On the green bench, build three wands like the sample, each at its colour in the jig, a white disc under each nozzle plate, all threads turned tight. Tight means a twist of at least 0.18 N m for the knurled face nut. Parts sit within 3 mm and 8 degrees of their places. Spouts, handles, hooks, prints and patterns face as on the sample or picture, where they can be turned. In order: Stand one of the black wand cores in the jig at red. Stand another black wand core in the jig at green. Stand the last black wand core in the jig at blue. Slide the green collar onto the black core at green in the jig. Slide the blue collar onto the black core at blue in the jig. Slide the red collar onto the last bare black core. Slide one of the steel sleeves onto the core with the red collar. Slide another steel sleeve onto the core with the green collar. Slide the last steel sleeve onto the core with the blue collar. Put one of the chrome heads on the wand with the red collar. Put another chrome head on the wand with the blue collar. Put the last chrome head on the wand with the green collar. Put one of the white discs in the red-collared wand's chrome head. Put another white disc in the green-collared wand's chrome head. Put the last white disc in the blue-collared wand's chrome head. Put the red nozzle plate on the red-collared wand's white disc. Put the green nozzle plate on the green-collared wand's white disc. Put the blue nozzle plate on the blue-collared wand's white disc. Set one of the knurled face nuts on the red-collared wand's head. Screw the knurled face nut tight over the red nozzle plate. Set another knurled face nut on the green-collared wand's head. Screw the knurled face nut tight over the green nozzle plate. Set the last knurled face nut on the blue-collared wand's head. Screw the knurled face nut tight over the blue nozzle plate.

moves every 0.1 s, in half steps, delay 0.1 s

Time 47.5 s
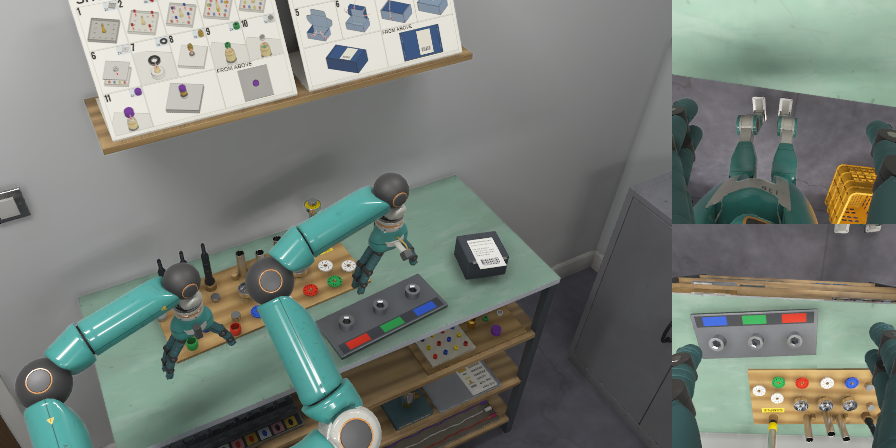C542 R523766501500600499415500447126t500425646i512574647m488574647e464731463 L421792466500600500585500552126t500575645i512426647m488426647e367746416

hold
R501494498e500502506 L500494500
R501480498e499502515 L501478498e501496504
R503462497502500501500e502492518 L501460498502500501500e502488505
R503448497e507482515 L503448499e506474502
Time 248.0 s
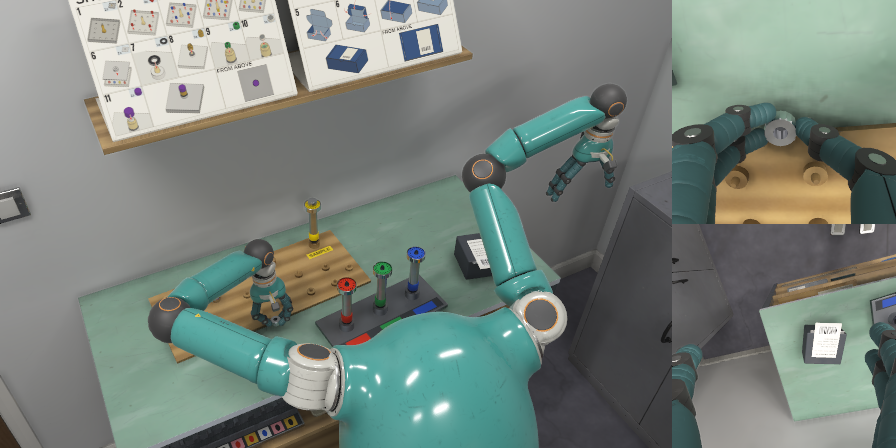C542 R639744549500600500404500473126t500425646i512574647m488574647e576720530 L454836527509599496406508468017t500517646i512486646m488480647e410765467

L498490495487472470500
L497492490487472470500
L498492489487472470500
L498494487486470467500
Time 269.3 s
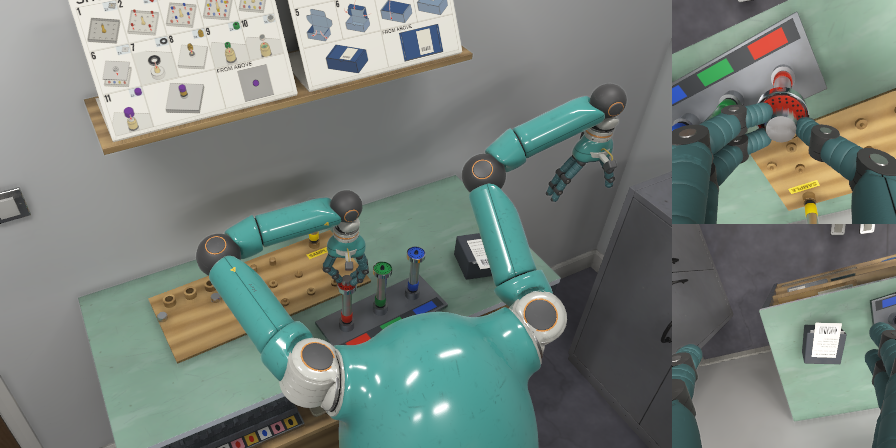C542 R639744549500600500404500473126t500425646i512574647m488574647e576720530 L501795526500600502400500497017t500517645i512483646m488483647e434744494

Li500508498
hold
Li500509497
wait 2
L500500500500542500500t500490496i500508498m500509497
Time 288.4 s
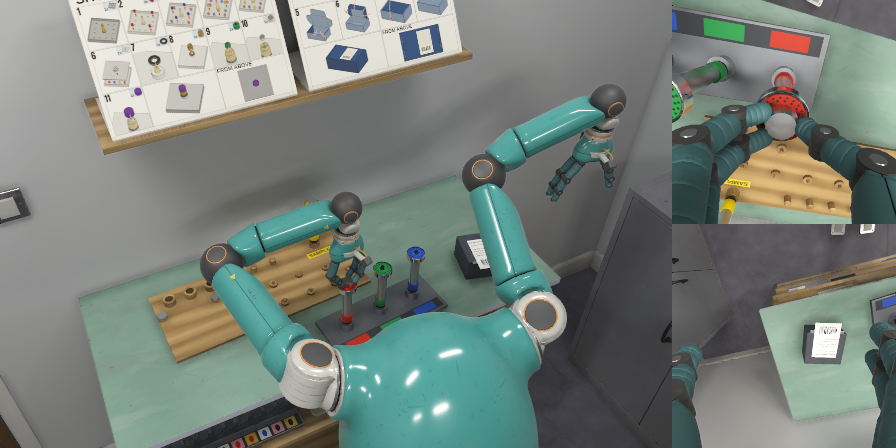C542 R639744549500600500404500473126t500425646i512574647m488574647e576720530 L501796526500600502420501440017t500517645i512483647m488484647e434754496

L500500500500476500500t500501500i500499500m500499500
L500500500500454500500t500502500i500498500m500498500
L501500498501426498500t500503500i500496500m500497500
L503500499501406498500t500504500i500496500m500496500
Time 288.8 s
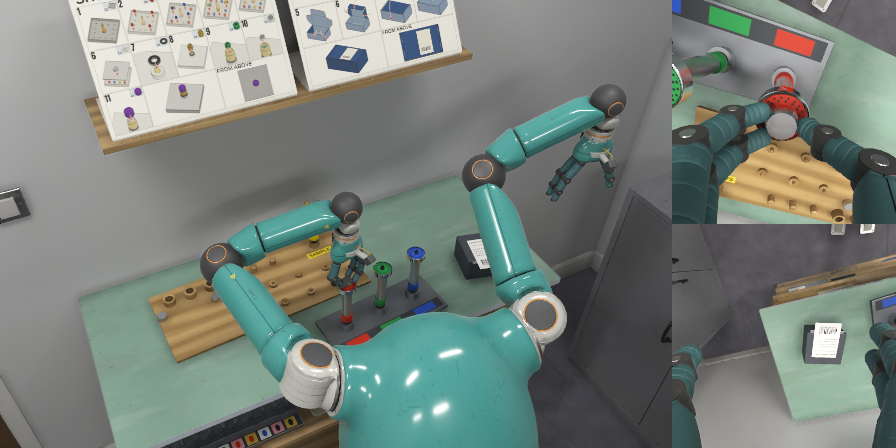C542 R639744549500600500404500473126t500425646i512574647m488574647e576720530 L501796526500600502433501426020t500519646i512481647m488482647e434753496

L502500501501400498500t500505500i500495500m500495500
L502500501501396498500i500497500e501486498
L502500501501394498500t500502500i500499500
L502500501501396498500
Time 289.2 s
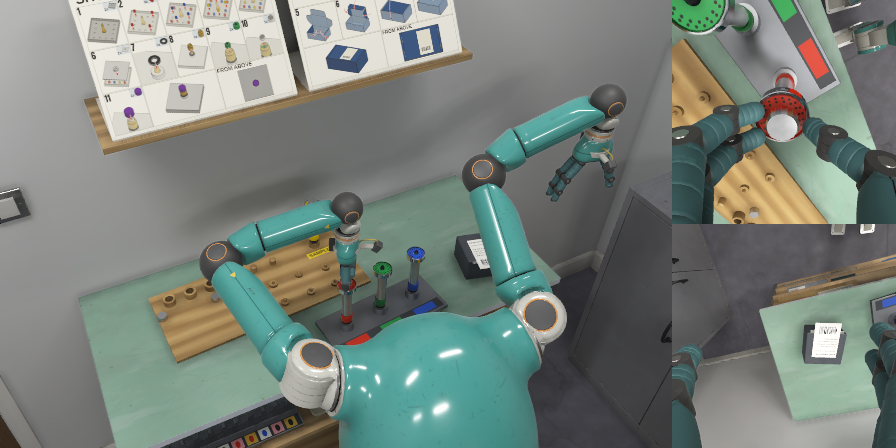C542 R639744549500600500404500473126t500425646i512574647m488574647e576720530 L502796526500600502490502401029t500523646i512477647m488478647e434751496

L502500501501396496500e499484496
L501500503501394496500
L501500503499394497500
L499502502499396497500
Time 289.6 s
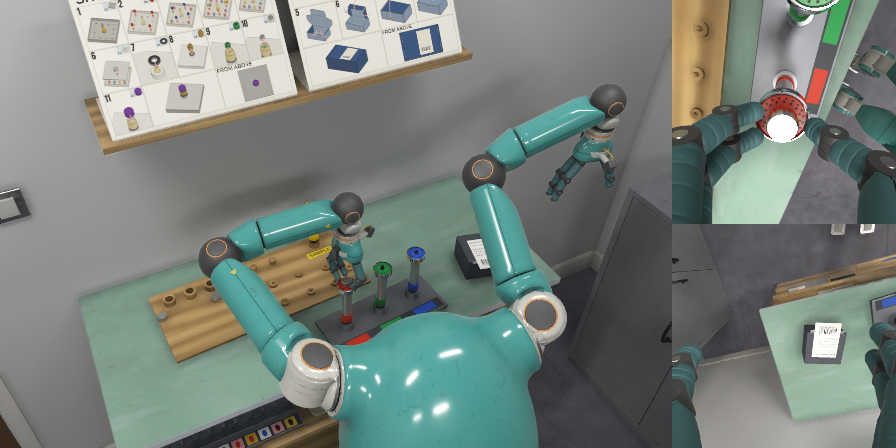C542 R639744549500600500404500473126t500425646i512574647m488574647e576720530 L502796526500600503571502429031t500525646i512476647m488476647e434748495

L499500502501398498500
L499498502501396498500e501482496
L499500502501396498500
L499500502501396498500
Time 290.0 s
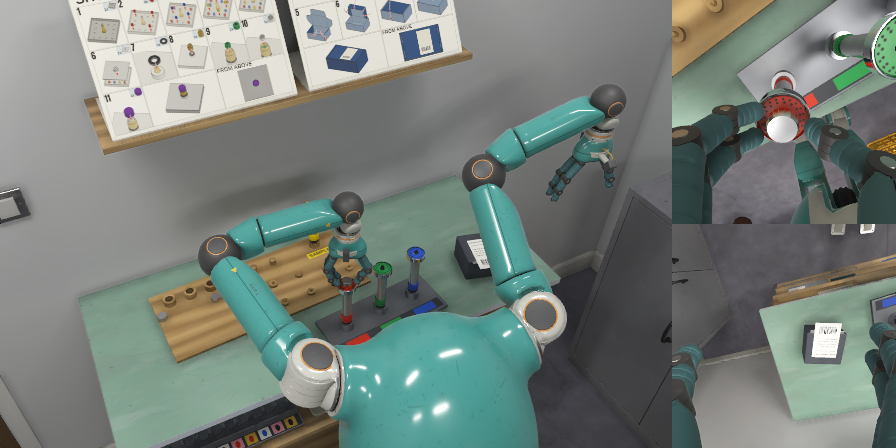C542 R639744549500600500404500473126t500425646i512574647m488574647e576720530 L502796526500600503599501490031t500525646i512476647m488476647e434745495

L499500502501396498500
L497500501501396498500e500482494
L497500501499396497500
L498498499501396496500
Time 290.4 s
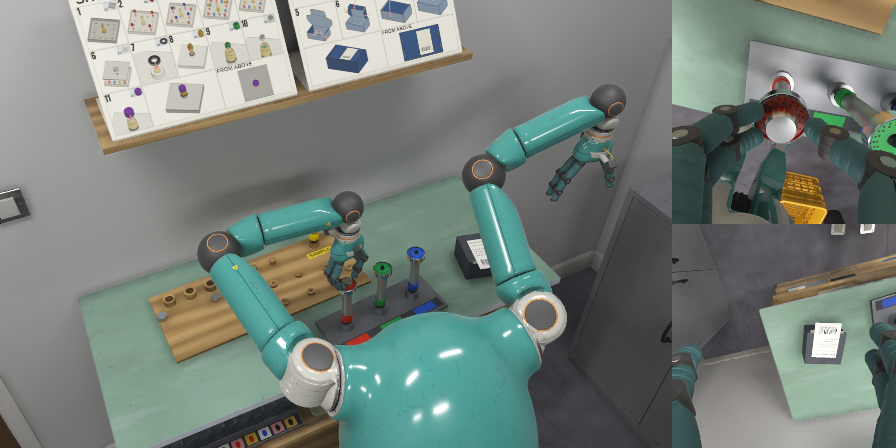C542 R639744549500600500404500473126t500425646i512574647m488574647e576720530 L502796527499600503571499570031t500525646i512476647m488476647e435742494

L498502499501394498500
L498500499501396498500
L498500499499398497500e500480494
L498500499499396497500
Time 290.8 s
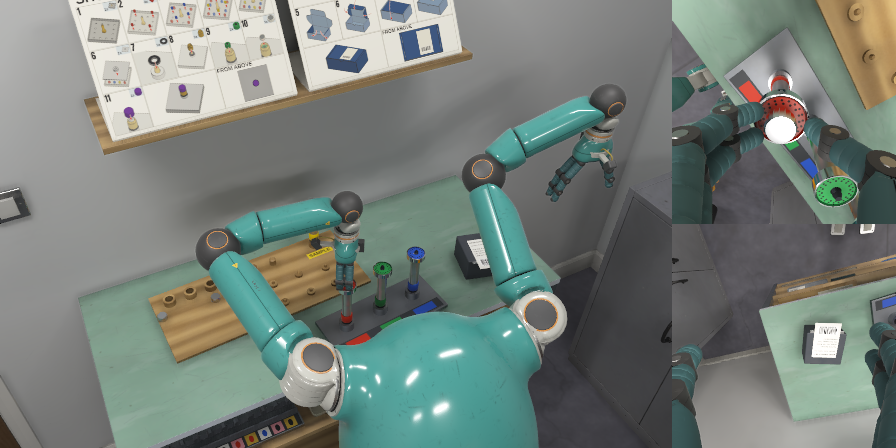C542 R639744549500600500404500473126t500425646i512574647m488574647e576720530 L501796527499600503502497600031t500525646i512476647m488476647e434739493

L498498499501396498500
L498498499501394498500
L499500497501396498500
L499500497501396498500
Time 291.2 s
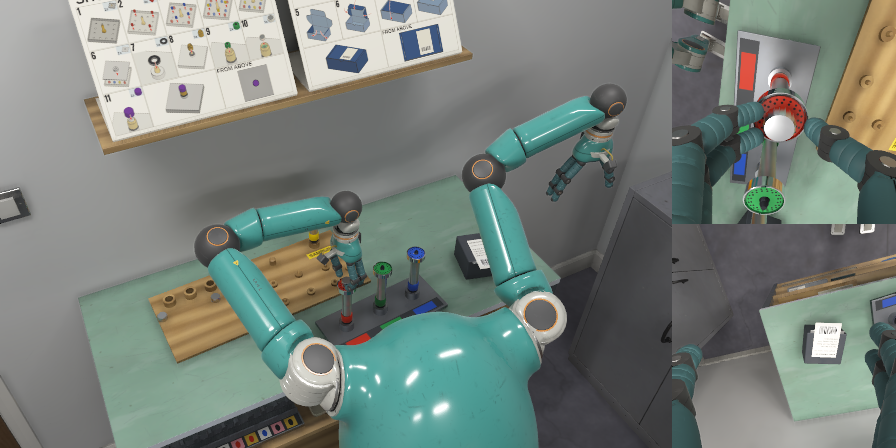C542 R639744549500600500404500473126t500425646i512574647m488574647e576720530 L501796527500600503439498579031t500525646i512476647m488476647e435735491

L501500498501396498500e503478492
L501500498501402498500
L500500500501438498500
hold
